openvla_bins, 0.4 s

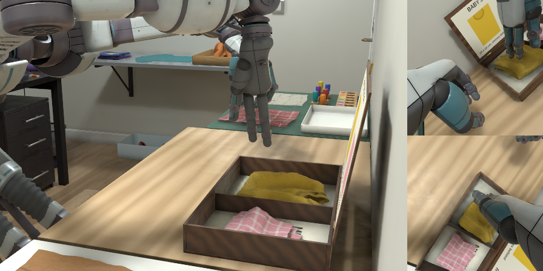R 89 -36 1022, -13 84 -53, 29 54 79, 35, tips 73 128 91, 38 178 119, 6 190 126. L 120 -93 1309, 0 96 26, -85 -14 51, 28, tips 22 -34 153, 30 -82 154, 5 -82 154. Base. Camera 438, 0 -96 -27

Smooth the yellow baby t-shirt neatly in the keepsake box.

117 130 118 131 128 127 76 128 128 128 128 128 128 128 128 128 128 128 128 128 128 128 59 128 128 128 128 128 128 128 128 128 128 128 128
